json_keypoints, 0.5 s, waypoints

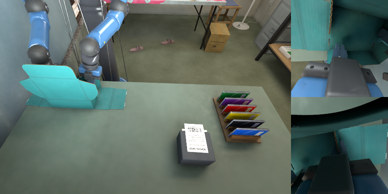R 473 -70 859, 34 2 -94, 5 -100 -1, 7. L 403 104 886, 13 -20 -97, 1 -98 21, 5. Base. Camera 880 422 1455, -60 -4 -80, -8 100 1
{"right": {"points": [432.9, -72.6, 971.6, 472.8, -56.6, 858.8, 474.1, -83.4, 858.7]}, "left": {"points": [386.6, 128.7, 1002.0, 402.8, 92.3, 888.2, 402.6, 116.3, 883.1]}, "base": [0.0, 0.0, 0.000]}

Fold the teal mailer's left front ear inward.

{"right": {"points": [433.4, -73.5, 961.2, 472.3, -58.1, 847.9, 473.7, -84.7, 847.9]}, "left": {"points": [369.4, 139.9, 1007.6, 438.0, 109.4, 909.6, 436.7, 167.4, 907.8]}, "base": [0.1, 0.0, -0.001]}
